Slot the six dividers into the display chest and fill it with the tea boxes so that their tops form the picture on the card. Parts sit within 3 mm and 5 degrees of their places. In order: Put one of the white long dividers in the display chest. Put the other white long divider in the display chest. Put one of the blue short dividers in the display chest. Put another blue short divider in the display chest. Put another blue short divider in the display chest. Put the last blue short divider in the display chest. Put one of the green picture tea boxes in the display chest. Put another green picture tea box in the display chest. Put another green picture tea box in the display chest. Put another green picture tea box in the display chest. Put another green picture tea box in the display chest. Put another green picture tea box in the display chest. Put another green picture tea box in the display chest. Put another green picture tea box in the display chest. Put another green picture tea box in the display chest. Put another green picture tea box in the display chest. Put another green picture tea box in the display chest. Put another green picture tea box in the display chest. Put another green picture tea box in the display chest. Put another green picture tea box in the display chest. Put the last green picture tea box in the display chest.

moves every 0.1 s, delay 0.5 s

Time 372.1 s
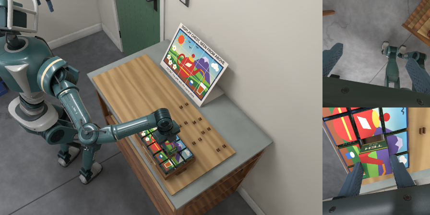C554 R507769391515599497582489556047e426728379 L321729604501600501581500442110e257669563

R495502501
R497503501501500501500
R501505500501500503500e506502504
R504510500502500507500
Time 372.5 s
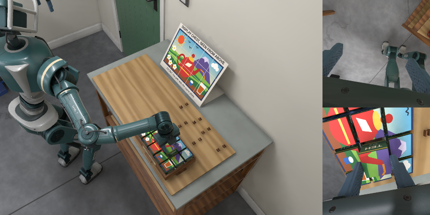C554 R508775391515599497582489556047e426729379 L321729604501600501581500442110e257669563

R506513500502500509500
R505511499501500508500
R503508499501500506500
R501506499501500504500
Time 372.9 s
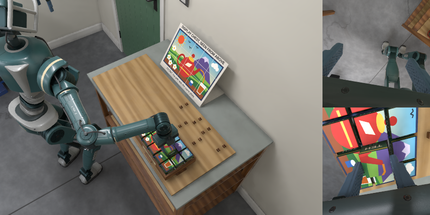C554 R506776391515599497582489556047e425729379 L321729604501600501581500442110e257669563

R501505500
R501503500
R500501500
hold
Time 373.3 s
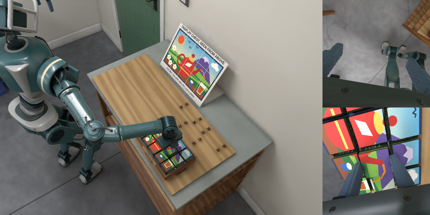C554 R508781391504600499583497556047e432728383 L321729604501600501581500442110e257669563

hold
R500500500500500500510
R500500500500500500508
hold
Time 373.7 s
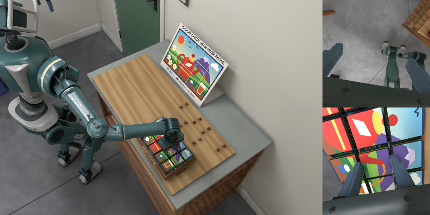C554 R509783391500600500583500555047e434727385 L321729604501600501581500442110e257669563

hold
R500499501
R496492504
R491482510500500500540
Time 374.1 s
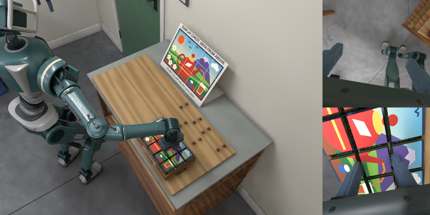C554 R509784391500600500583500555055e434727385 L321729604501600501581500442110e257669563

R480469524500500500540e487504491
R470460536500500500540e485501489
R464467543500500500540e484493488
R461480547e486487489
R460492548e490485492
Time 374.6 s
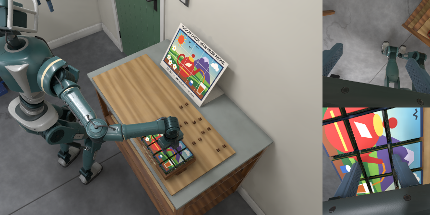C554 R508781392500600500583500556056e433727384 L321729604501600501581500442110e257669563

R459498548
R459500549
R459500549e503501502
R460501549e508501504
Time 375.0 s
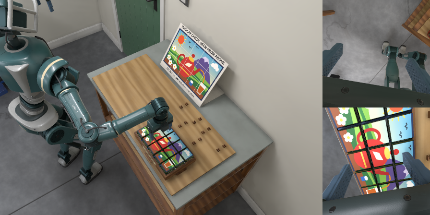C554 R495767408501600500583499556092e427726379 L321729604501600501581500442110e257669563

R461501548e513498507
R464500543500500501500e517496510
R470500537e519496513
R480501524
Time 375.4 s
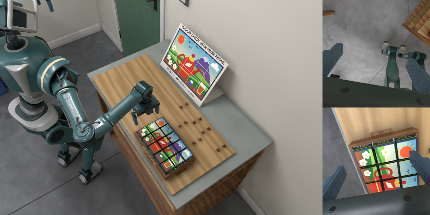C554 R477766429501600500583499556110e423722377 L321729604501600501581500442110e257669563

R490500512
R496500504
R499500502
hold
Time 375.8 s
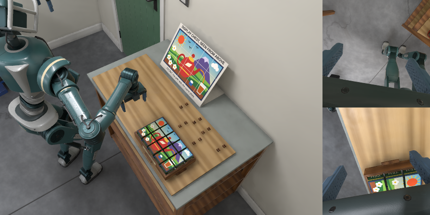C554 R461766448501600499583500556110e428721380 L321729604501600501581500442110e257669563

hold
hold
hold
hold
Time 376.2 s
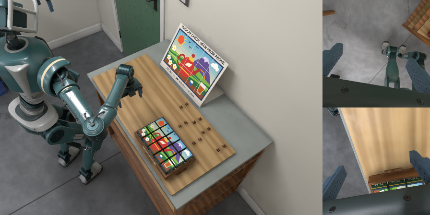C554 R457766452500600500583500556110e432721382 L321729604501600501581500442110e257669563

hold
hold
hold
hold
